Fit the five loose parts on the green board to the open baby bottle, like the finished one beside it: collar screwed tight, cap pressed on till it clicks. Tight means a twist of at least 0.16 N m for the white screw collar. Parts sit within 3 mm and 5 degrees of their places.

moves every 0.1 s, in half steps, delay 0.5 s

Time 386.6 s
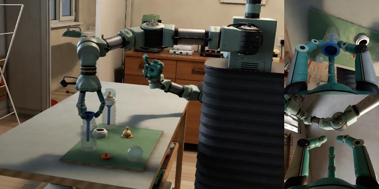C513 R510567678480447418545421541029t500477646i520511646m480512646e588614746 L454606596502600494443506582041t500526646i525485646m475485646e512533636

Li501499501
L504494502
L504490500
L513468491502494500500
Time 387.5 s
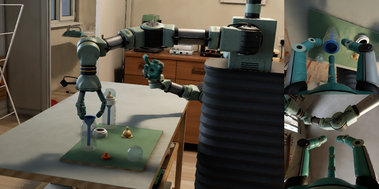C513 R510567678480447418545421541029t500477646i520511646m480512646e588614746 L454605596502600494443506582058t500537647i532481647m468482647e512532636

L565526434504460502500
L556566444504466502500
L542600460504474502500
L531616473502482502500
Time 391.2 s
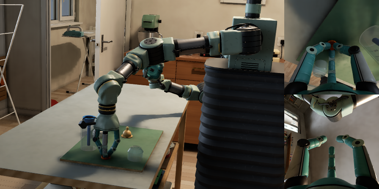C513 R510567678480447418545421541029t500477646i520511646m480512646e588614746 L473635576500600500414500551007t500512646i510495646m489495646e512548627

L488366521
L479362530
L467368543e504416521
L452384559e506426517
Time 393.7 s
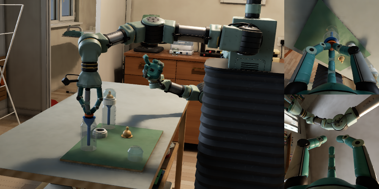C513 R510567678480447418545421541029t500477646i520511646m480512646e588615746 L454603596501600499414501551006t500511646i509495646m490494646e512529635

L502510502i485508491m515510490
L502510502
L504510500
hold
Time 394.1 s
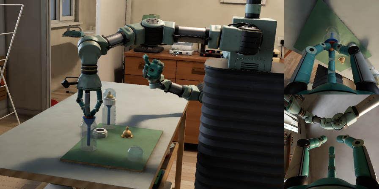C513 R510567678480447418545421541029t500477646i520511646m480512646e588615746 L455605596501600499414501551006t500511646i509495646m490494646e512530634

L504510500
hold
hold
hold
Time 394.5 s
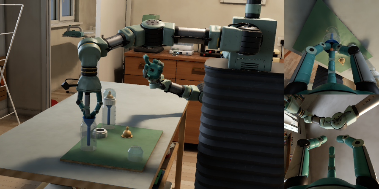C513 R510567678481446418545421541029t500477646i520511646m480512646e588615746 L454606596501600499414501551006t500511646i509495646m490494646e512531634

L504504500t500494498i492504496m508505496
L504498500t500501500i499500500m501500500
L504496500t500502500i501499500m499499500
L504490500t500503500i502499500m498499500
L506462503t500504500i503498500m497498500
L511436509500498500500t500509500i508495500m493496500
L533436534500496500500t500517500i515491500m486492500
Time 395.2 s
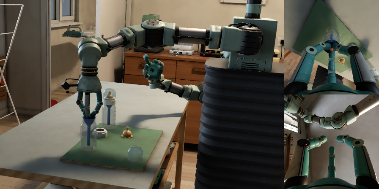C513 R510567678480446418545421541029t500477646i520511646m480512646e588614746 L454606596501600499414501551008t500511646i510494646m489494646e512531634

L558464562500492500500t500520500i518490500m483490500
L577504587500490500500e530480614
L583534595500488500500e536500616
L585554595500488498500
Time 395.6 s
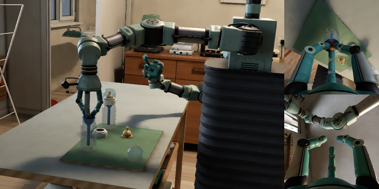C513 R510567678480447418545421541029t500477646i520511646m480512646e588615746 L455600596501600499414501550019t500518646i515491646m484491646e512528635

L585562593500488498500
L585562591500488500500e546524597
L583560589502488500500e541480571
L583558589502490500500t500500501e532438540
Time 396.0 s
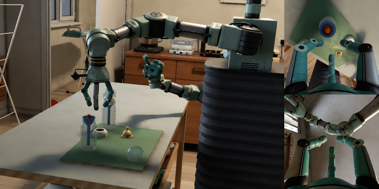C513 R510567678480446418545421541029t500477646i520511646m480512646e588615746 L464600608500600500411500546053t500535646i530483646m470483646e516523652

L581558587500490500500e522422516
L567558573500492500500e513452507
L547554549e506488505
L524538525e498508500
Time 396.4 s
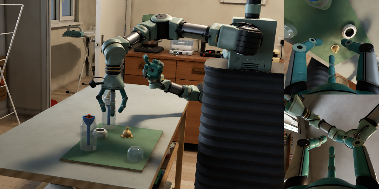C513 R510567678481446418545421541029t500477646i520511646m480512646e588614746 L479612625500600500408500539055t500536646i531482646m469482646e524526669

L511520509
hold
L504500500
hold
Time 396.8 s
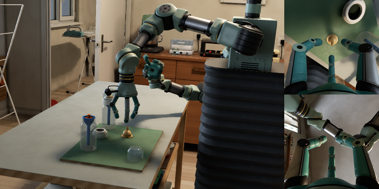C513 R510567678481446418545421541029t500477646i520511646m480512646e588614746 L489620635500600500406500535055t500536647i531482646m469482646e527516672

hold
hold
hold
L500498496
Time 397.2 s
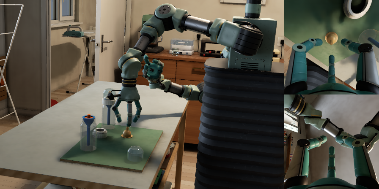C513 R510567678480446418545421541029t500477646i520511646m480512646e588614746 L490623637500600500406500535055t500536647i531482646m469482646e527516672

hold
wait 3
L502532500t500494500i496502500m504502500
L502564500
L504578498t500494500i496502500m504502500
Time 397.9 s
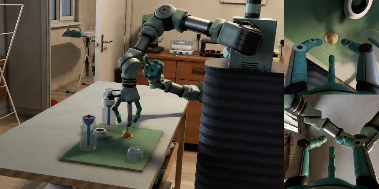C513 R510567678480446418545421541029t500477646i520511646m480512646e588614746 L490623636500600500406500535055t500536647i531482646m469482646e527517672

L502564498t500494500i496502500m504502500
L502538498t500494500i496502500m504502500
Lt500494500i496502500m504502500
Lt500494500i496502500m504502500
L502498500t500494500i496502500m503502500
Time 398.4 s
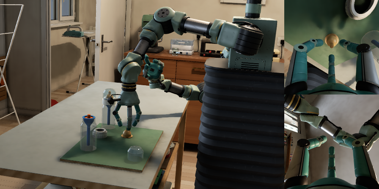C513 R510567678480446418545421541029t500477646i520511646m480512646e588614746 L490633636501600500406501535046t500530647i527484646m473484646e525523671

Lt500494499i496502500m503503500
L500492498t500498499i499501500m501501500
L498464496t500495497i493505497m507504497
L491428489t500490495i487508494m512507494
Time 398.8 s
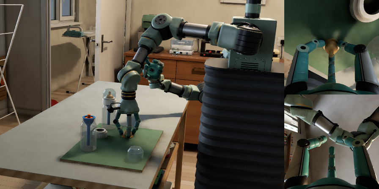C513 R510567678480446418545421541029t500477646i520511646m480512646e588614746 L490636636501600501406500535036t500523647i523486646m476486646e524527670

L479394474t500491496i489507495m511506495
L466380456500502500500t500492497m510506496e497426472
L450382438e485436450
L436394423500504500500e475452433
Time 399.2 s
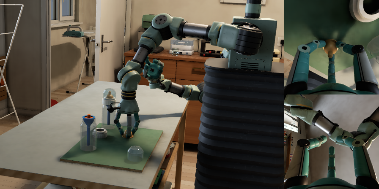C513 R510567678480446418545421541029t500477646i520511646m480512646e588614746 L490635636501600500406500535033t500521647i522487647m477486647e525526670

L425410410e466470418
L418422403500504498500e462486406
L414430399
L414436397498504500500e459520395
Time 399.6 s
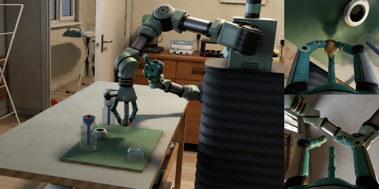C513 R510567678480446418545421541029t500477646i520511646m480512646e588615746 L484618631500600500407500536031t500520646i522488646m478487646e525514667

L414442395e459532387
L418454399500504502500
L436484421
L459514447i489506495m510506496
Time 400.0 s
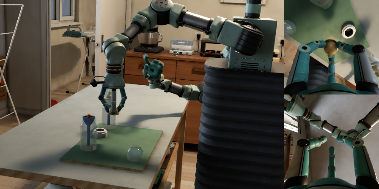C513 R510567678480447418545421541029t500477646i520511646m480512646e588614746 L469603613501600501407501538031t500520646i522488646m478487646e519510653

L481526474500502500500t500490496i487506494m512507495
Lt500492497i489506495m510506496
Li490505496
hold
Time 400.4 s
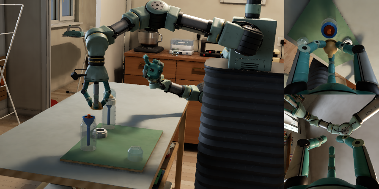C513 R510567678480447418545421541029t500477646i520511646m480512646e588615746 L457596599501600500408501539031t500520646i522488646m478487646e514515634

hold
hold
hold
hold
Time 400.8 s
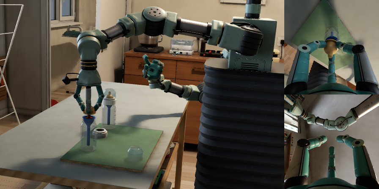C513 R510567678480447418545421541029t500477646i520511646m480512646e588615746 L454600596501600500408501540031t500520646i521488646m478487646e512519629

L506496503
hold
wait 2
L500508504498500500500
L497518506496500500500
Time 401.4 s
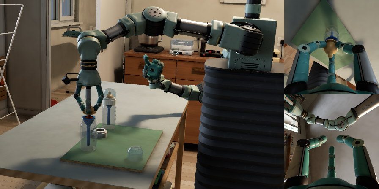C513 R510567678480447418545421541029t500477646i520511646m480512646e588615746 L454600596501600500408501540031t500520646i521488646m478487646e512519629

L499524506
L502520504
hold
hold
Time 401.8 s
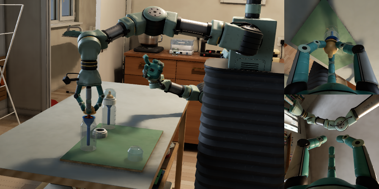C513 R510567678480447418545421541029t500477646i520511646m480512646e588615746 L454601596501600500408501540031t500520646i521488646m478487646e512519630

hold
hold
Lt500496498i495503498m505503498
L504494502t500501500i499500500m501500500
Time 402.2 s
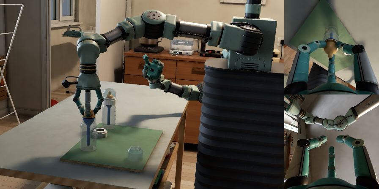C513 R510567678480447418545421541029t500477646i520511646m480512646e588615746 L454604596501600499408502540031t500520646i521488646m478487646e512523630

Lt500502500i501499500m499499500
L504492502t500503500i502499500m498499500
L504492500t500503500i503498500m497498500
L504484500t500510500i507496500m493496500
L504458504t500518500i514492500m486492500
L505426511t500522500i518490500m482490500
L509398529t500517500i513493500m487493500e516434522
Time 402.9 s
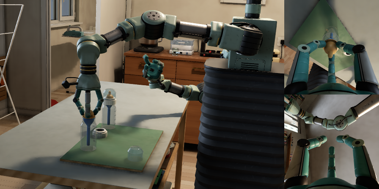C513 R510567678480447418545421541029t500477646i520511646m480512646e588615746 L454604596501600499408502540034t500522647i523487646m477486646e512523630

L515388552t500509500m493496500
L523412585
L529448612502500502500i501499500
L531498624
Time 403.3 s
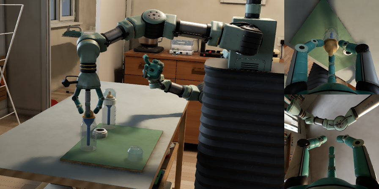C513 R510567678480447418545421541029t500477646i520511646m480512646e588615746 L453599597501600499408502540064t500539647i534480647m465480646e512520631

L530536622e525508591
L527574607e514534574
L523600587
L518620562
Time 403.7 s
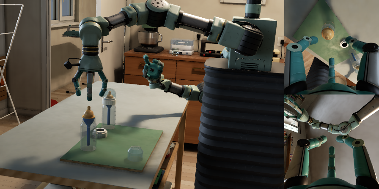C513 R510567678480447418545421541029t500477646i520511646m480512646e588614746 L455585605501600499408501540080t500548647i541476646m458476646e516508641

L514630544
L511634529
L508632521
L507612511e487582487
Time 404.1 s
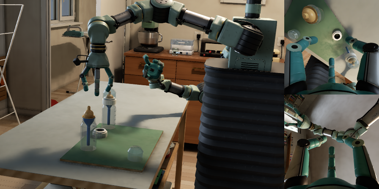C513 R510567678480446418545421541029t500477646i520511646m480512646e588614746 L459591625500600499408500540080t500548647i542476646m458476646e520511655

L504584504
L504548500
hold
hold
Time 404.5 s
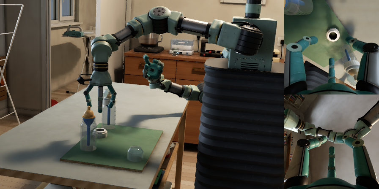C513 R510567678480446418545421541029t500477646i520511646m480512646e588614746 L461616633500600499408501540080t500548647i542476646m458476646e519525659

hold
hold
L502520500t500495500i496503500m504503500
L500540498502500502500
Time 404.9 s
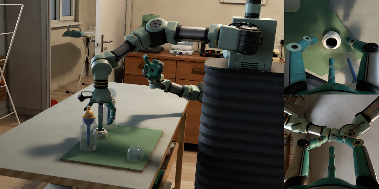C513 R510567678480447418545421541029t500477646i520511646m480512646e588614746 L461627633500600500408500540080t500548647i542476646m458476646e518533658

L502550498t500495500i496503500m504502500
L502542498t500495500i496502500m504502500
L502524500t500495500i496502500m504502500
Lt500495500i496502500m504502500
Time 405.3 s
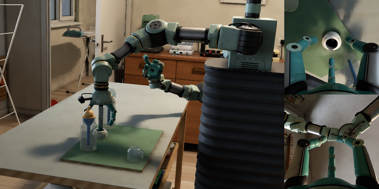C513 R510567678480446418545421541029t500477646i520511646m480512646e588614746 L461629634500600500408500540077t500546647i540477646m460477646e518533658

Lt500495500i496502500m504502500
Lt500495500i496502500m504502500
Lt500494500i496502500m504502500
L504492498t500494500i496502500m504502500
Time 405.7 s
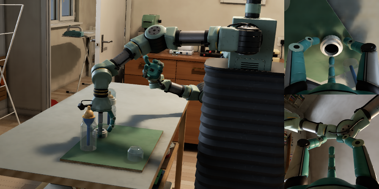C513 R510567678480447418545421541029t500477646i520511646m480512646e588614746 L461636633499600500408499540066t500540647i536480647m464479646e517539656

L502468498t500494498i492504498m507504498
L502436498t500482493i477514491m523514491
L501402494t500471486i464521480m536521480
L503380490t500469485i461523477m539523477e502418504
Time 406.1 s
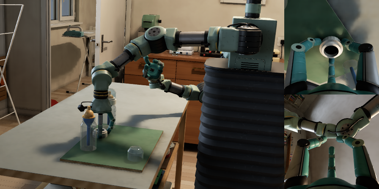C513 R510567678480446418545421541029t500477646i520511646m480512646e588614746 L461636633499600500408499540058t500535647i533481647m467481647e517539656

L502370484500498500500
L500368478500498498500
L498372466500496498500
L495376453500494498500
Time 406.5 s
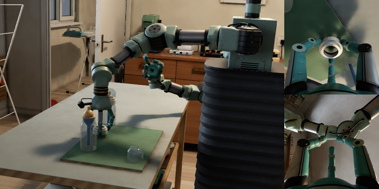C513 R510567678480446418545421541029t500477646i520511646m480512646e588614746 L461626633499600500408499540053t500532646i531482646m469482646e518534657

L491388435500490500500
L486402418500488500500e487452434
L485424398500486500500e479470415
L482444385500484498500e476488401
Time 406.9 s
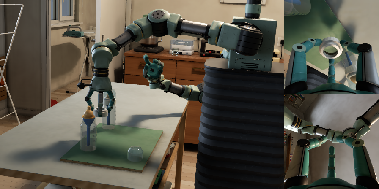C513 R510567678481446418545421541029t500477646i520511646m480512646e588615746 L460605629499600500408499538053t500532646i531482646m469482646e519519658

L480466379500482498500e473506391
L482484384500482500500
L487508412
L494526445500492502500
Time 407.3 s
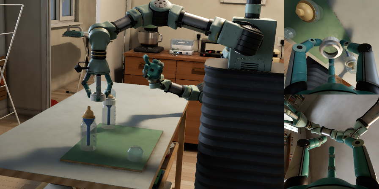C513 R510567678480446418545421541029t500477646i520511646m480512646e588614746 L458590615499600500405499532053t500532646i531482646m469482646e518509649

L500526478
L503516494
hold
hold
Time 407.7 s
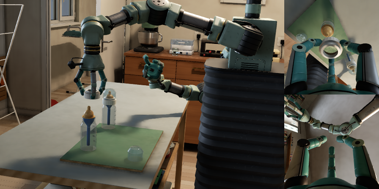C513 R510567678480447418545421541029t500477646i520511646m480512646e588614746 L455588599500600501403500524053t500532646i531482646m469482646e514510633

hold
hold
L502526502498500498500
L500554504496500498500
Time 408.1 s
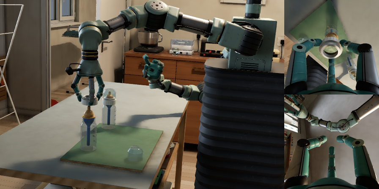C513 R510567678480447418545421541029t500477646i520511646m480512646e588614746 L454591596499600501403499522053t500532646i531482646m469482646e513513631

L500570504t500471487i461522477m539522478
L502564502
L502548502
L506536501
L504528500
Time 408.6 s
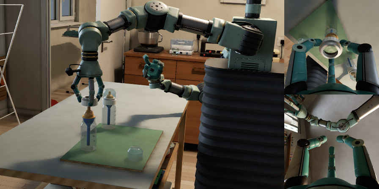C513 R510567678480447418545421541029t500477646i520511646m480512646e588614746 L454595596500600500402500522053t500532646i531482646m469482646e513516630

L504522500500508500500
L504514502500546500500
L506510503500588498500
L506510503502622498500
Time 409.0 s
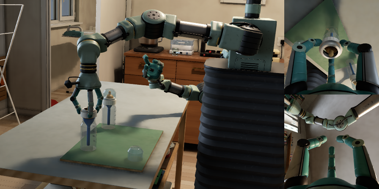C513 R510567678480447418545421541029t500477646i520511646m480512646e588614746 L454605596501600499402501522053t500532646i531482646m469481646e512523630

L504510502502638498500
L506510503502644498500
L506508503502644498500
L506508501502644498500m540521477e498510496
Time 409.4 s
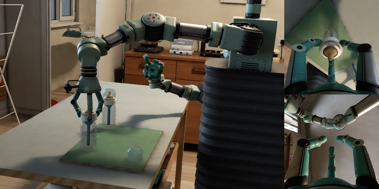C513 R510567678480446418545421541029t500477646i520511646m480512646e588614746 L454607596500600499412501548053t500531645i531481646m469481646e511525630

L506508501502644498500e499506494
L506508499502646498500e499504492
L506508499502646498500e501504494
L506508499500646498500e499504494
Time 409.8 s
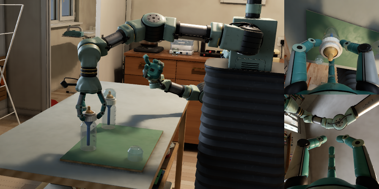C513 R510567678481446418545421541029t500477646i520511646m480512646e588614746 L454607596500600499473501596053t500531645i530481646m469482646e511526631

L506508499500644498500
L504508498502644498500
L504506498502644498500
L504506498502644498500
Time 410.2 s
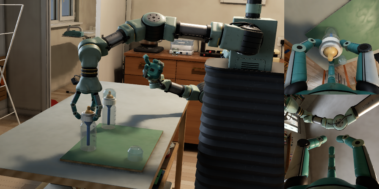C513 R510567678481446418545421541029t500477646i520511646m480512646e588614746 L454607596500600499543500590053t500532646i530481646m469482646e512525631

L504506498500644498500
L504506498500644498500
L502506500500646498500
L502506500502646496500
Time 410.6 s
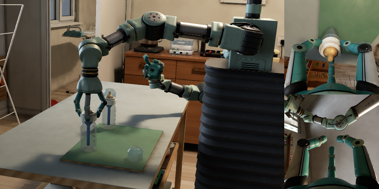C513 R510567678480446418545421541029t500477646i520511646m480512646e587615746 L455607596500600499598500522053t500532646i530481646m469482646e512524630

L502506500502646496500
L502506500502644498500
L502506500502644498500m540520477e501508492
L502506502500644498500
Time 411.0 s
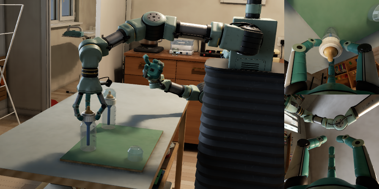C513 R510567678480446418545421541029t500477646i520511646m480512646e587615746 L455607596500600499583499444053t500532646i530482646m469482646e512524631

L502504502500646498500
L502504502500646498500e499506492
L502504502502646498500
L504504504502644498500
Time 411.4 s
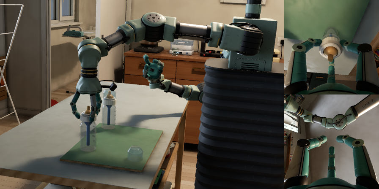C513 R510567678480447418545421541029t500477646i520511646m480512646e587615746 L454607595500600499527499404053t500532646i531482646m469481646e511525630

L504504504502636498500t500472487i461520477
L504504504500600498500
hold
hold
